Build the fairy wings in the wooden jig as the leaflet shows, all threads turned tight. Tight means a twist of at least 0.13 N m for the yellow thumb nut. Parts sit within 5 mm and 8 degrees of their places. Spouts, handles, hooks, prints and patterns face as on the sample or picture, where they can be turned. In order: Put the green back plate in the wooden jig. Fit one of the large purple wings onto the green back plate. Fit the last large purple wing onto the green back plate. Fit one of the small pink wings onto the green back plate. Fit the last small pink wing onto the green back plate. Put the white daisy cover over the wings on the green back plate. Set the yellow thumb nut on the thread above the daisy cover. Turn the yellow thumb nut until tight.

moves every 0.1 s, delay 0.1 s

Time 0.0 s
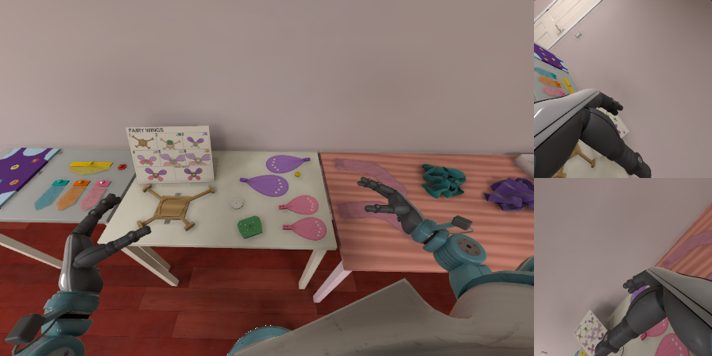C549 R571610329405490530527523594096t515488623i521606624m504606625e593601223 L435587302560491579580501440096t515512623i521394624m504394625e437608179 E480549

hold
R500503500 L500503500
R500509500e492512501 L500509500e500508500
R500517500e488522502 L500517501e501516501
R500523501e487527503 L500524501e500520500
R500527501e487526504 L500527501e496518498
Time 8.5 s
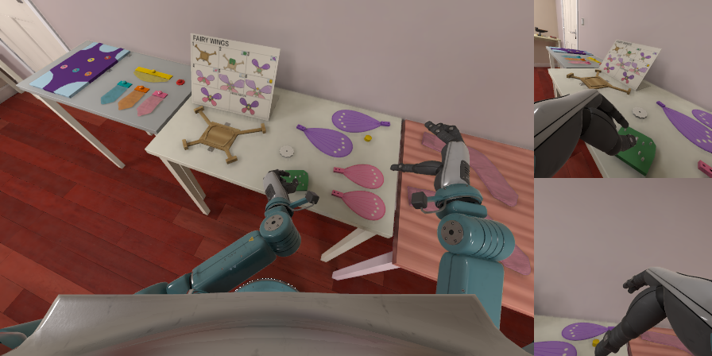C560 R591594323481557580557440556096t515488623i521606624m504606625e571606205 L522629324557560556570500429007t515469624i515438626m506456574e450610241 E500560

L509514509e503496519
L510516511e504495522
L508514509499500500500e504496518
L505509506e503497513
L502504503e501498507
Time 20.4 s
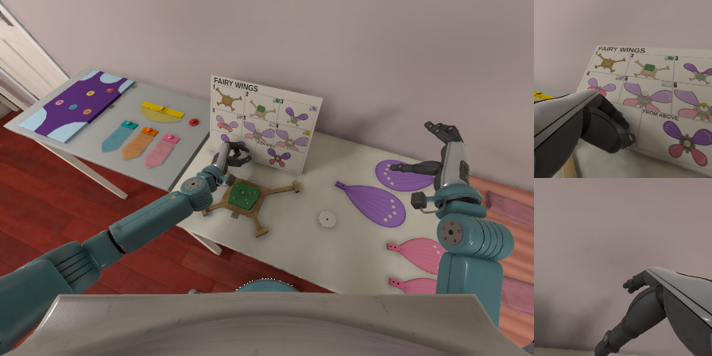C560 R590595323481557580557440556096t515488623i521606624m504606625e570606205 L488634350571557542531528409002t515466624i516441625m506456574e412599258 E500560

L502500506i499498501
L502501506
L502501506
L502501506i499497501
L502501507e502497508
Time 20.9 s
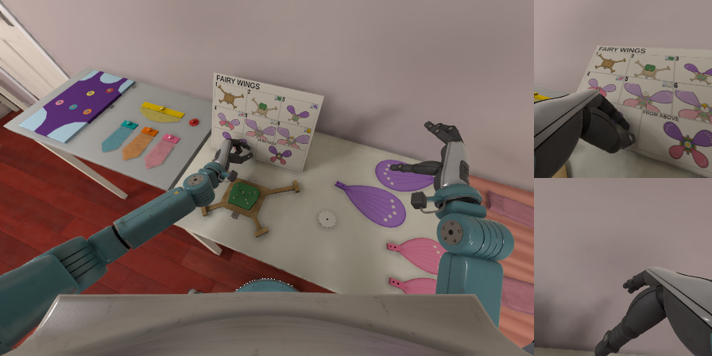C560 R590595323481557580557440556096t515488623i521606624m504606625e571606205 L489634353571557542531529409002t515466624i516442625m506456574e414599260 E500560

L502501507i499496501e502497508
L502501506i499495501
L502501505
L501501504
hold
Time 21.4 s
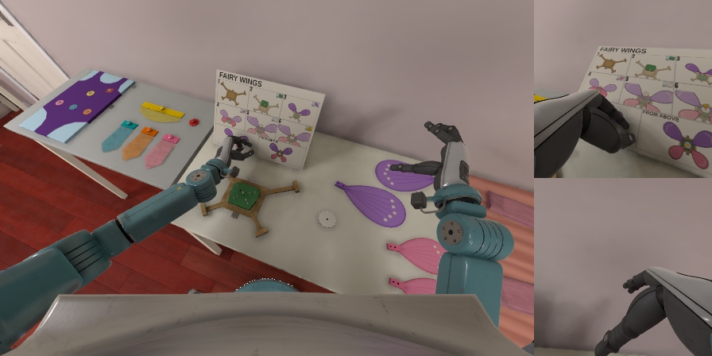C560 R590595323481557580557440556096t515488623i521606624m504606625e570606205 L490634356571557542531528409003t515466624i516441625m506456574e415598263 E500560

Li499495502
hold
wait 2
Li499495501
Rm500499500
Ri498500500m500485500
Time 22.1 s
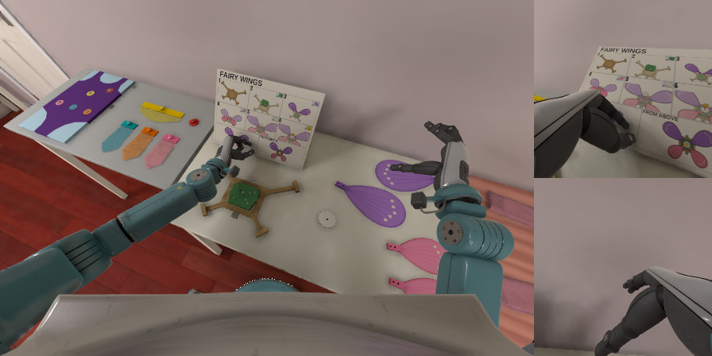C560 R590595323481557580557440556096t515488623i521606624m504606625e570606205 L490634357571557542531529409003t515466624i515440626m506456574e415598264 E500560

Ri496500500m500453485
Ri495500500m501444465 Li499494500
Rm502457453
Ri498500500m502481463 Li499495500
hold
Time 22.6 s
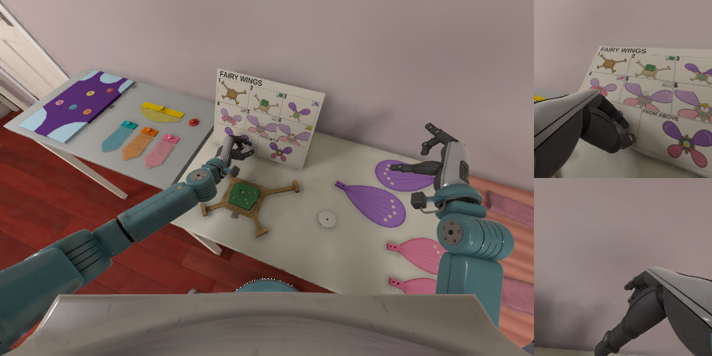C560 R590595323481557580557440556072t515488623i516604624m505546586e570606205 L490634357571557542531528409004t515466624i515438626m506456575e415598264 E500560

Li500498500
Li500499500
Rm500500499 Li500501500
R504502501498499500500t500505501i499495501 L499493499i500502500
R512506502495498499500t500511501i499489501e527496500 L497482498i500502500
R521511503491496497500t500512501i500489501e544491502 L490473495501499502500i500502500
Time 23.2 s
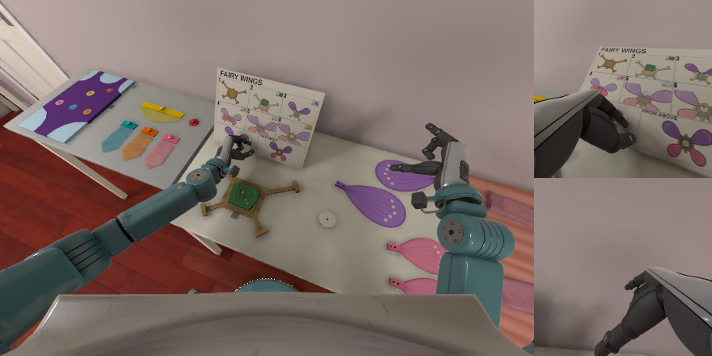C560 R591595323481558580557441557072t515488623i516605624m506544575e572606205 L490634357571557542531528409005t515467624i515437626m506456575e415598264 E500560

R529515505488494496500t500511499i500488496 L481468489502498504500i500502500
R533517506486493497500t500510494i500487488 L471469485504498507500
R535518506485492497500t500512487i501486483 L464474483506497509500
R536518506484492497500t500512484i501489487 L460479481507496509500e466483480
R536518506485492497500t500510487i501490493 L459482480508496510500e468481478
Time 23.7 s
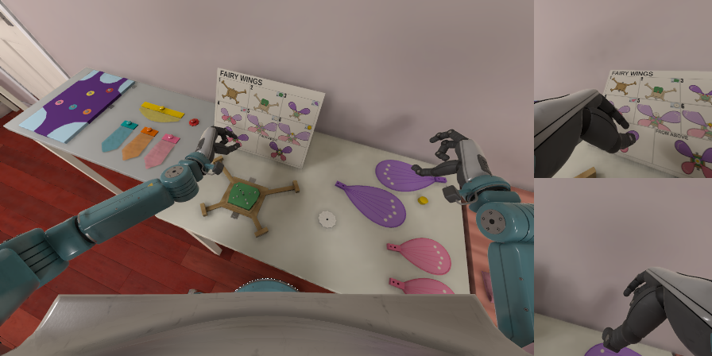C560 R605603325476575562547453575039t516508619i515581614m506544574e600597207 L478619351564560548532536412003t515467624i515439626m506456574e399590261 E500560

R536519506485491498500t501512493i501491498 L459483481508497510500
R536519506485491498500t500503498i500499499 L459483481508497510500
R536519507485491499500t501511497i501492497m500500498e537458526 L459483481507496510500
R535519507485491499500t500502500i500498500m500499500 L459484481507496510500
R536521507485491500500m500500501 L459484481508496510500
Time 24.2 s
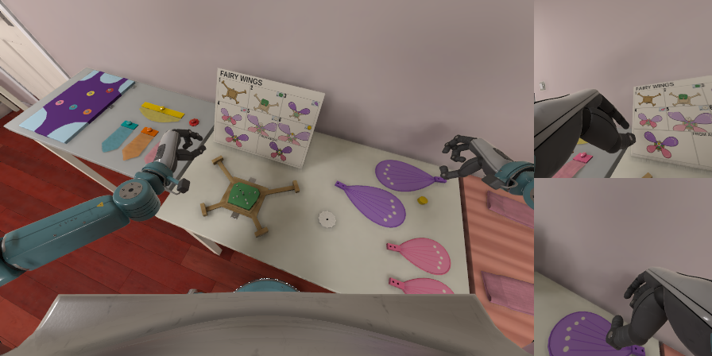C560 R624614327471589535532475591021t516521607i517571607m506544574e626575216 L455610342549563561529554421003t515467624i515440626m506456574e383579249 E500560

R536525507486491500500t501500501m500500501 L459484481508496511500e477465481
R531529506488492500500t501504498i501494498m500500499 L459483481508496511500e478460485
R523532504491494500500t500501500i500501500m500500499 L459484481507496510500
R514531503494496500500i500501500m500500501 L461485482507496509500
R506527502497498500500m500500501 L465486484507496509500
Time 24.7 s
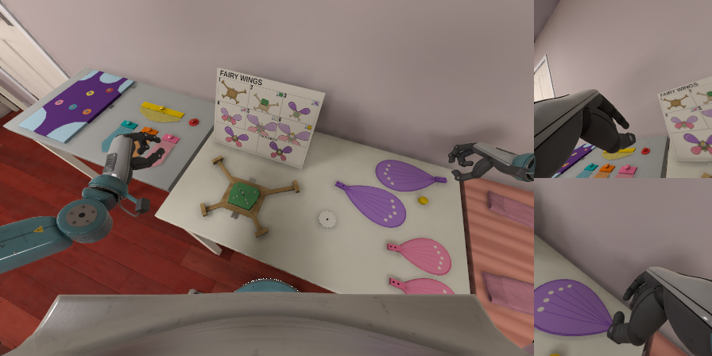C560 R640626328467594510518496598014t517526606i518566607m506543574e629571235 L435601333533562571523568430003t515467624i515440626m506456574e371559239 E500560

R502519501t500499500 L472489487506497508500
R500509500 L478492491504498506500
L486495494
L493497497501499501500
hold
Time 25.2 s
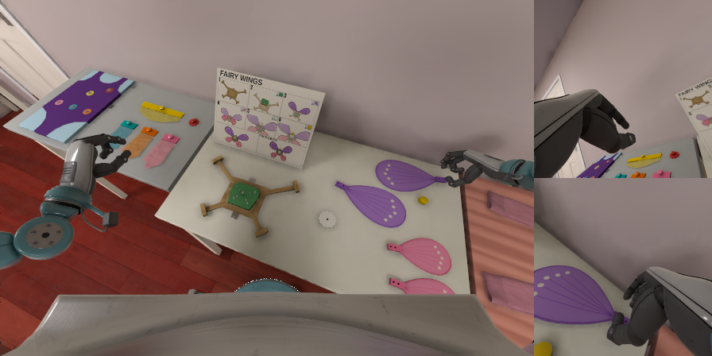C560 R642636329466594506516500599016t517525606i517569607m506543574e626575240 L418595326522558579517577439003t515467624i515440626m506456574e367544237 E500560

L500501500
hold
hold
hold
R501500499
hold
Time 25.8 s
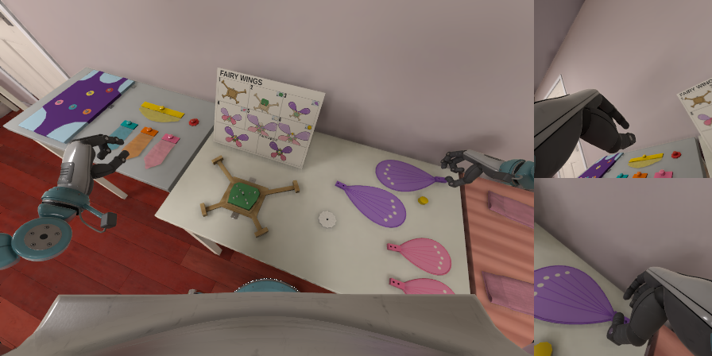C560 R642636329466594506516500599016t517525606i517569607m506543574e626575240 L418595326521557579517578439003t515467624i515440626m506456574e367543237 E500560

hold
hold
R500505500499500500500
R500512500
R499518500
R500520500
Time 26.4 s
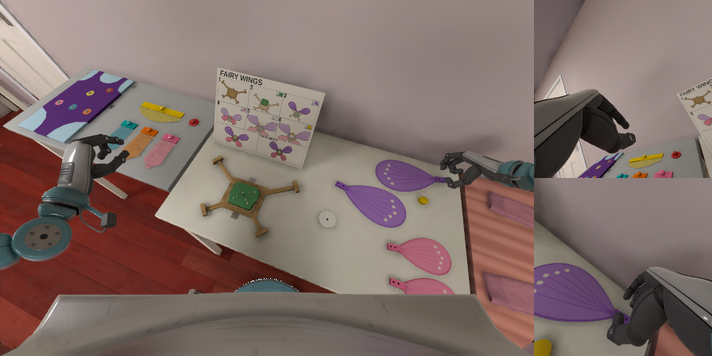C560 R643638329466594505516500599016t517525606i517569607m506543574e625576241 L418595326521557579517578439003t515467624i515440626m506456574e367543237 E500560

R500516500
R500511500
hold
hold
hold
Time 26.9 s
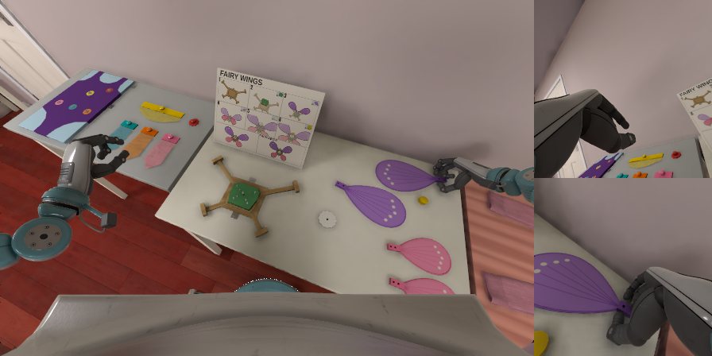C560 R643645329466594505516500599016t517525606i517569607m506543574e623579244 L418595326521557579517578439003t515467624i515440626m506456574e367543237 E500560

Rt500504501i500496501
hold
Ri500495500
Rt500503500i500495500
Ri501495500
Rt500503500i501495500
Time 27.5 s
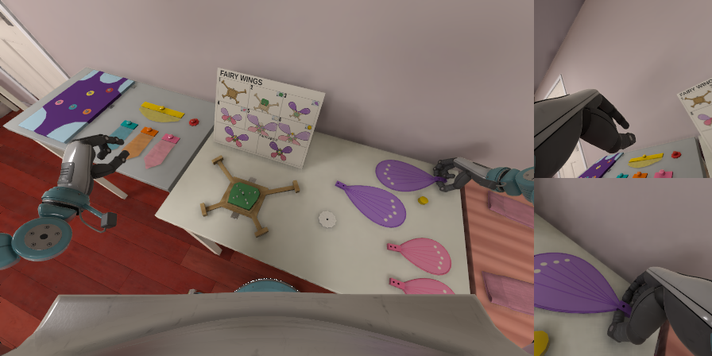C560 R643645329466594505516500599010t518528606i518564608m506543574e623579244 L418595326521557579517578439003t515467624i515440626m506456574e367543237 E500560

Rt500503500i501495500
Rt500503500i500495500
Rt500501500i500499500
Rt500506497i501494496m500500498
Rt501513493i502488492m500500497
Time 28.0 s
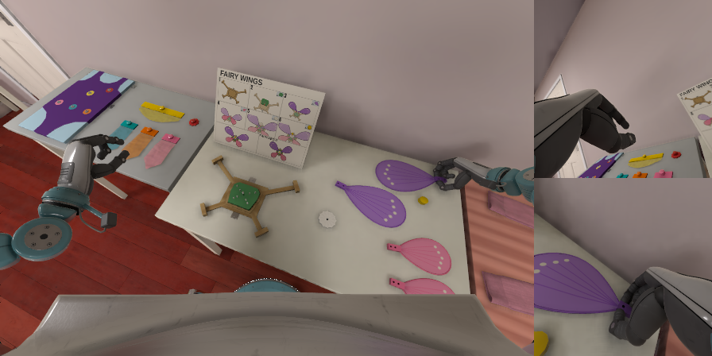C560 R643645329466594505516500599005t518531607i518558608m506543574e623579244 L418595326521557579517578439003t515467624i515440626m506456574e367543237 E500560

Rt502518490i504483489m500500497
Rt502517491i504483489m500500497
Rt502518490i504481489m500500497
Ri504481488m500500497
Rm500500497
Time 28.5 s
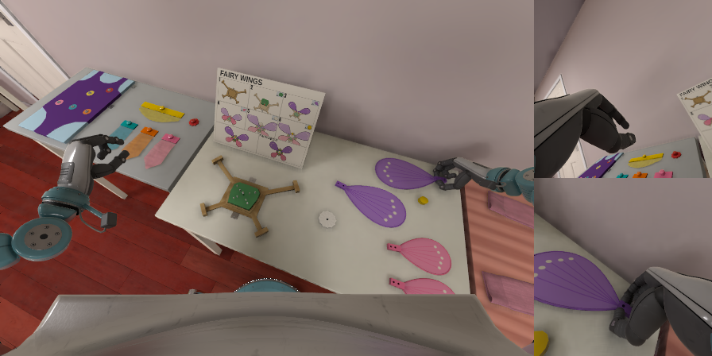C560 R643645329466594505516500599004t519532607i518558608m506543570e623579244 L418595326521557579517578439003t515467624i515440626m506456574e367543237 E500560

hold
R499500500m500500497
R500489500
R500475500t500517490i503483489m500500497
R500459500500501500500t500513493i503486492m500500497
R496451498t499508495i501490494
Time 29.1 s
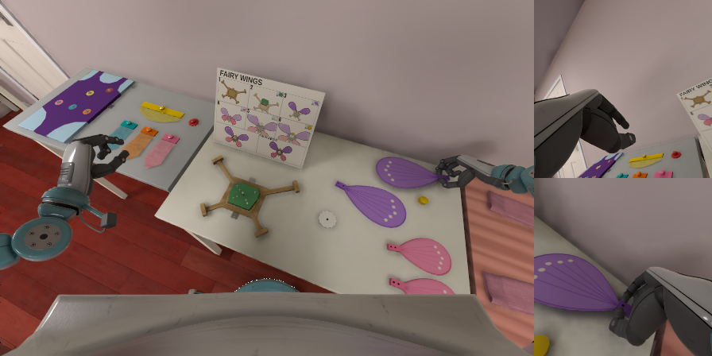C560 R643640329466594505516500599003t519532607i519558608m506543565e625577241 L418595326521557579517578439003t515467624i515440626m506456574e367543237 E500560

R485451495500501500500t500510494i502488493m500501498
R471458492500502501500t500512493i503486491
R458471490500503501500t501514492i504485490m500502500 L500500500
R449484488500503501500t501515491i504483489m500501500
R444494487500503501500t501517490i504482488
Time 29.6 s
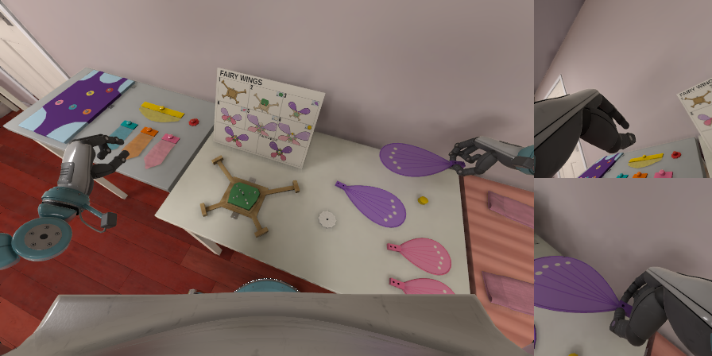C560 R634619327467594506519500598004t518533607i518559609m506544562e633562229 L418595326521557579517578439003t515467624i515440626m506456574e367543237 E500560

R443498486499503501500t501518489i504481487
R444500486499504501500
R444500486500504500500
R444500486500504500500
R445500487500503501500
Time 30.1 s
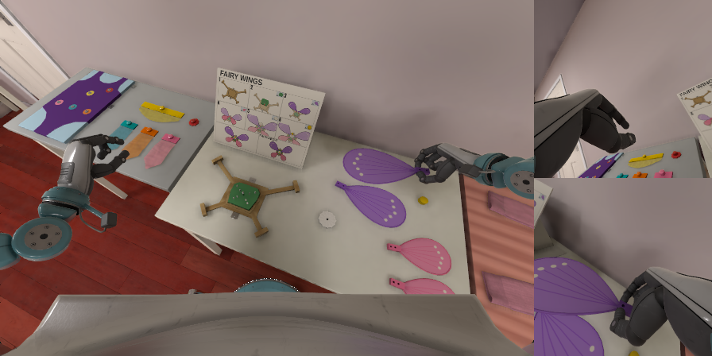C560 R602617319468594507526501597004t518533607i519559609m506545562e632564222 L418595326521557579517578439003t515467624i515440626m506456574e367543237 E500560

R445500487500503501500
R444500488500504500500
R444499490500505500500
R444500493499506500500
R443500496499506500500
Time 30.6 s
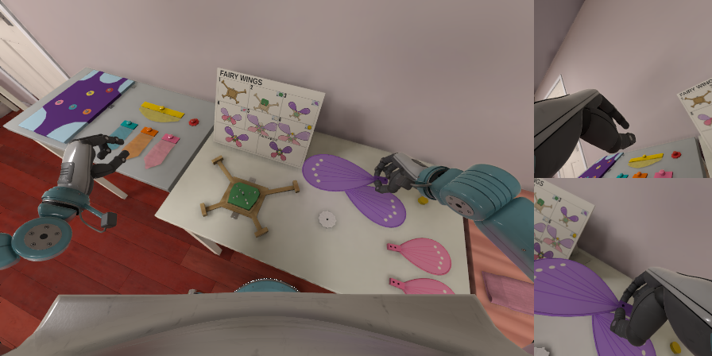C560 R573617313469594510533501594004t517533607i519559609m506545562e622583225 L418595326521557579517578439003t515467624i515440626m506456574e367543237 E500560

R443500500500507500500
R443499503500509500500
R444500505499510500500
R444500507500510500500
R444500508500510500500e439514526
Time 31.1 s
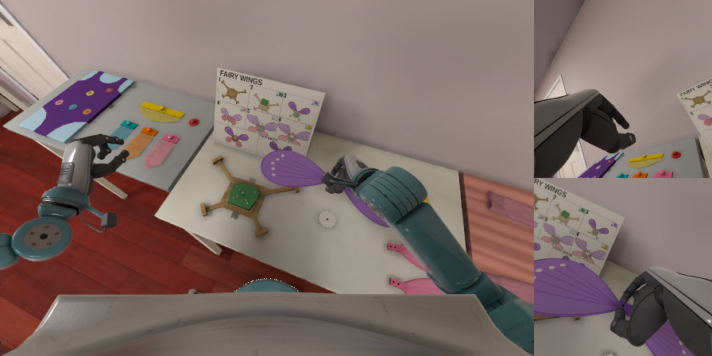C560 R543616314471595514547502588004t517533607i519559609m506545562e594603240 L418595326521557579517578439003t515467624i515440626m506456574e367543237 E500560

R443500507500510500500e440507524
R443500507500510501500e440502520
R444500507500510501500e441498516
R444500507500510501500e447492520
R443501507501510501500e455485528
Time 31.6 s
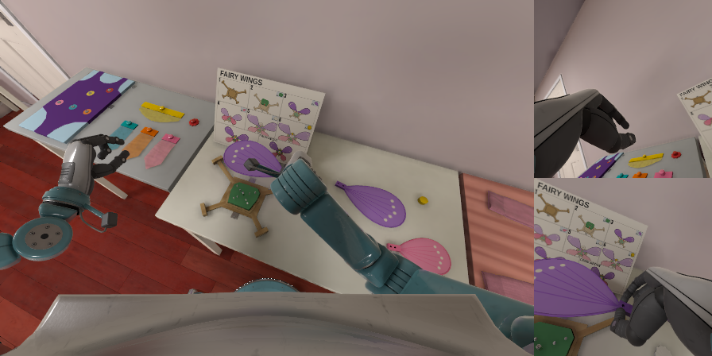C560 R513617319473594519563502578004t517533607i519559609m506545562e562607253 L418595326521557579517578439003t515467624i515440626m506456574e367544237 E500560

R444504507501510501500e461480531
R449514507500509501500e466479527
R456525506500508501500e471480521
R469534504500506501500e482486514
R482538502500503501500e493491510
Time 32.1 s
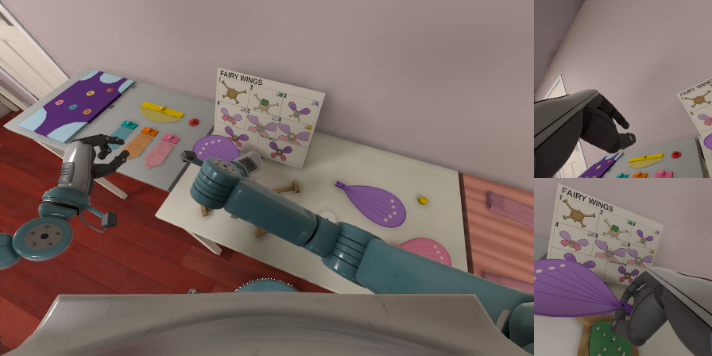C560 R486622323477594525575501566004t517533607i519559609m506545562e542597267 L418595326521557579517578439003t515467624i515440626m506456574e367544237 E500560

R492534501e500496507
R498526500500501501500e503497505
R500515500e503499503
Rt502514492i503484489
Rt502510495i502487492m500500499
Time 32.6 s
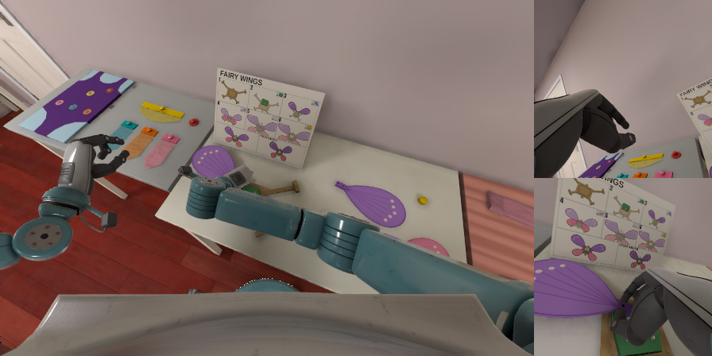C560 R481637324477594526578501563004t517533607i519559609m506545562e540594270 L418595326521557579517578439003t515467624i515440626m506456574e367544237 E500560

Rt501507496i501489493
Ri502490494
R500501500500501499500
R501502500502503498500e496497502
R501502499503503497500
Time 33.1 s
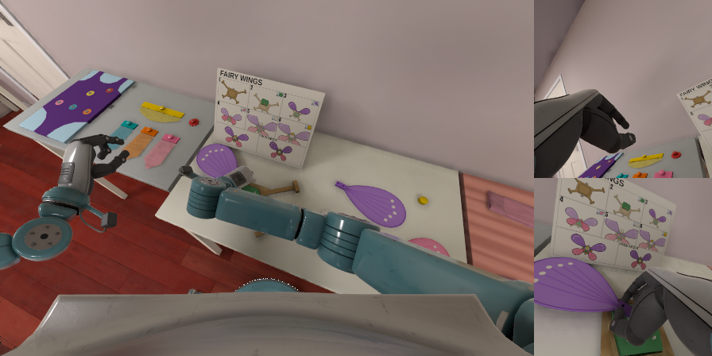C560 R481637324478594526578502562004t518533607i518559609m506545562e540594270 L418595326521557579517578439003t515467624i515440626m506456574e367544237 E500560

R501503500502502497500e496496504
R500504500
R500505500500501500500
R500505499e500498502
R500506500e500497503
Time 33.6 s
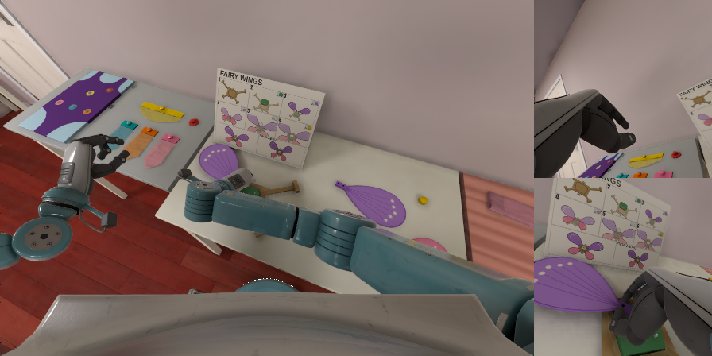C560 R481639324482594529580497560004t518533607i518559609m506545562e538593271 L418595326521557579517578439003t515467624i515440626m506456574e367544237 E500560

R500505501e500498502
R500503500
hold
hold
R500500500500499500500
R500500500500498500500e503498505
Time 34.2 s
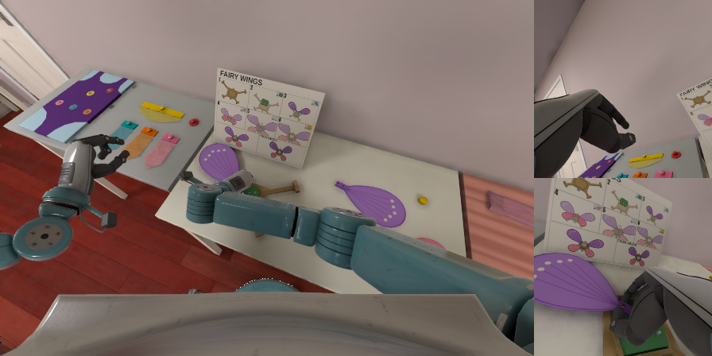C560 R481641324482594529581497559004t518533607i518559609m506545562e538592272 L418595326521557579517578439003t515467624i515440626m506456574e367544237 E500560

hold
hold
hold
R500500500500499500500
Re502498504
R500500500500499500500
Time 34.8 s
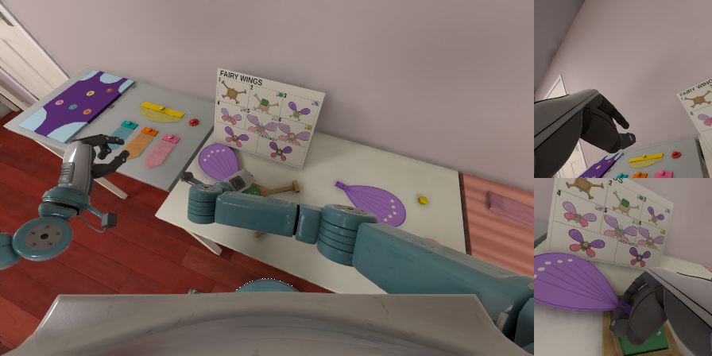C560 R481641324481594529579497561004t518533607i518559609m506545562e539592273 L418595326521557579517578439003t515467624i515440626m506456574e367544237 E500560

hold
hold
Lt500502500i500498500
Lt499511502i499488502
Lt499526503i498474502
Lt500534501i498463499
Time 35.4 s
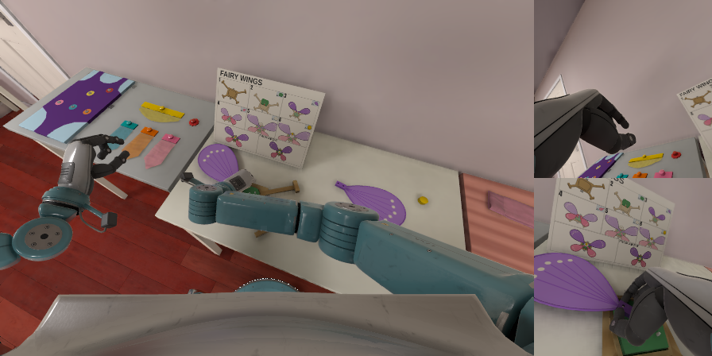C560 R481641324481594529579497562004t518533607i518559609m506545562e540591274 L418595326521557579517578439007t515469625i515437626m506456574e367544237 E500560

Lt501534497i500473498
Lt501523496i501485498
Lt500513497i501490497
Li501493498
hold
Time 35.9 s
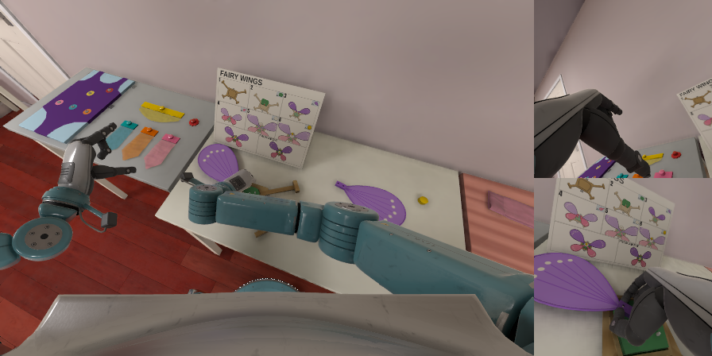C560 R481641324481594529579497562004t518533607i518559609m506545562e540591274 L418595326521557579517578439067t515510624i515401626m506456574e367544237 E500560

hold
Rt499504498i501494497 Lt500494501i500507501
Rt500501500i500499500e501497504 Lt500488501i500512501
Rt500499500i500501500 Lt500485500i500512501
Rt500498500i500502500 Lt500487496i500511494
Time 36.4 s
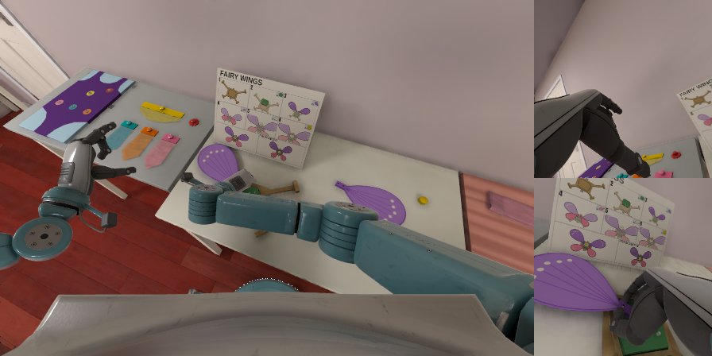C560 R481641324481594529579497562004t518532607i518559609m506545562e540591275 L418595326521557579517578439062t515506624i515403625m506456574e367544237 E500560

Rt500497500i500502499 Lt500489490i500512486
Rt500496501i500503500 Lt501488484i501512483
Rt499492500i499509499m500499505 Lt501490486i501510488
Rt499492500m500499506 Lt501489491i501510495
Rt498493500m500499506 Lt500495498i500499500
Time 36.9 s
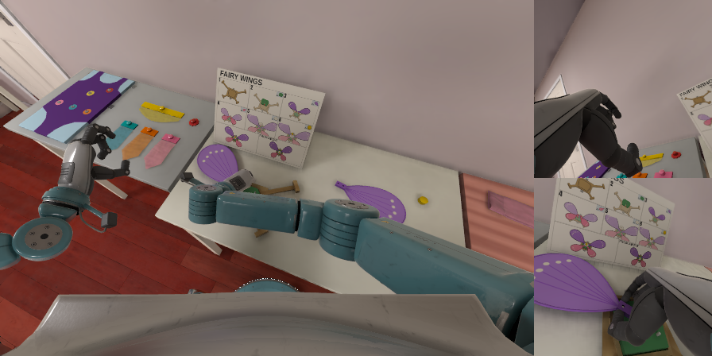C560 R481641324481594529579497562012t518528607i518564609m506545562e540591275 L418595326521557579517578439031t516486610i516422609m506456574e367544237 E500560

Rt499496499i500502500m500500506 Lt500496499i501503499m500500498
Rt499498499m500500506 Lt500497499i501504499m501500500
Rt499499499m500500505 Lm501500500
Rt500502500m500500503 Lt500498500i500504500m500500501
Rm500500502 Lt500498500
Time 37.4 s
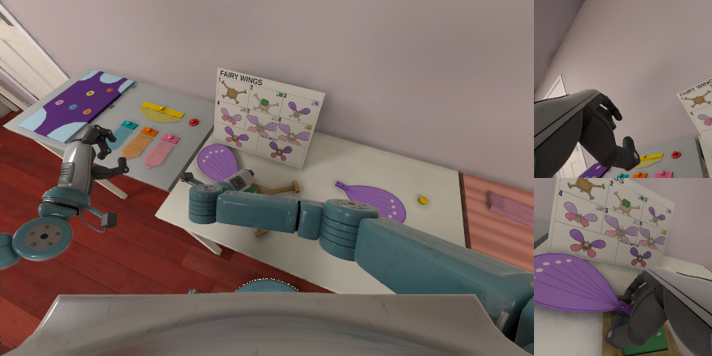C560 R481641324481594529579497562021t517521606i517569608m506544572e540591275 L418595326521557579517578439020t517478606i517429607m507456574e367544237 E500560

hold
Rt500502500 Lt500500499i500502499
Lt500499499i500503499m500500497
R500499500e500497504 Lt500501500i500501500m500501500
R500497500e501496505 Lt500498500i500502500m500500499
R500494500 Lt501499501i500498501m500500502
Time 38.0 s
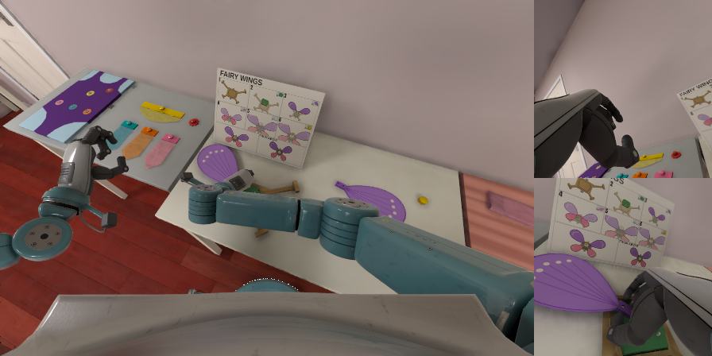C560 R481641324481594529579497562018t517524606i517570608m506544574e540590276 L418595326521557579517578439016t517476606i517433607m506457573e367544237 E500560

R501490500t500501500
R501485499 Lm500500501
R504476500
R510464501502500500500
R521460503504499499500
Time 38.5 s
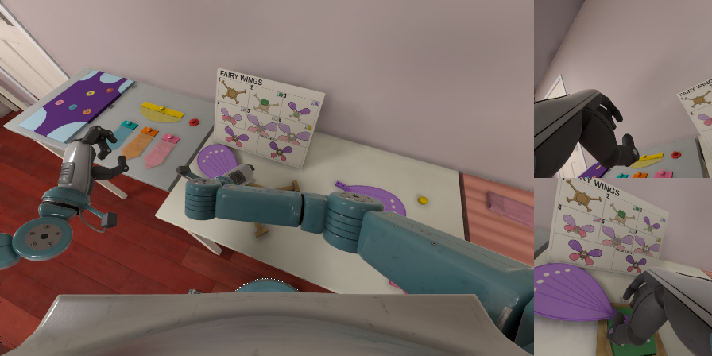C560 R482632324481594529579497562017t517525606i517570608m506544574e542589278 L418595326521557579517578439016t517475607i517431608m506457574e367544237 E500560

R533466505506498499500e533503507
R543475508507498499500e541513496
R549482510509498499500e547512494
R551486511510498499500e551505498
R551488511510498499500e553498500
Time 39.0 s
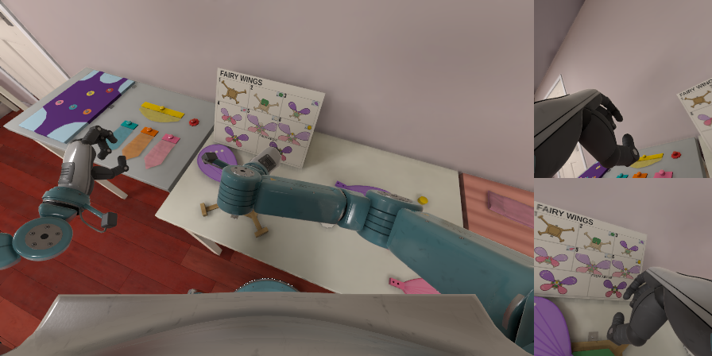C560 R500617327480590539577489563017t517525606i517570608m506544574e559592280 L418595326521557579517578439016t517475607i517431608m506457574e367544237 E500560

R551489511509498498500e554494498
R551489511509498498500e554491495
R551489511509498498500e553488491
R551488511509498499500e553485488
R551488511509498499500e552482485
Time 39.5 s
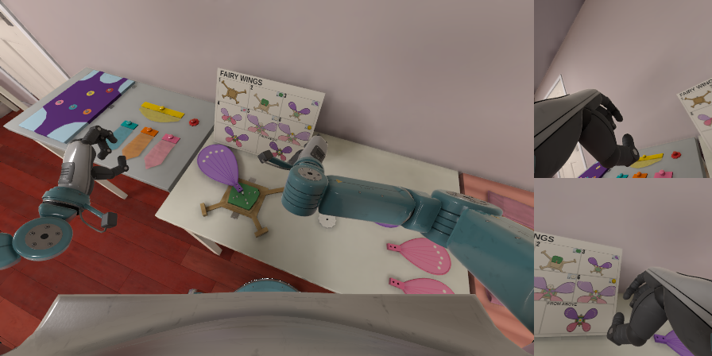C560 R527611333481583553573476564017t517525606i517570608m506544574e588588277 L418595326521557579517578439016t517475607i517431608m506457574e367544237 E500560

R551489511510498498500e550480482
R551488509510498498500e548478478
R551488505509498498500e546475474
R551488500509498498500e544472470
R551489494510499498500e541470466
